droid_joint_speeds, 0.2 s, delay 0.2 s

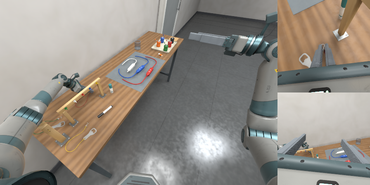R joints 41 31 1 114 -93 70 -2, 657 -189 553, 52 85 -7, 81 -52 -28, 128. L joints 41 42 -32 50 -98 62 -62, 743 477 36, 41 -40 -82, -70 -71 -1, 10. Torso joints 885. Base. Camera 134 8 757, 66 6 -75, 10 -100 0

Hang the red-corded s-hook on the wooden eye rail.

[0.00, 0.00, 0.00, 0.00, 0.00, 0.00, 0.00, 0.00, 0.00, 0.00, 0.00, 0.01, 0.00, 0.00, 0.00, 0.96, 0.000, 0.000, 0.000, 0.00]
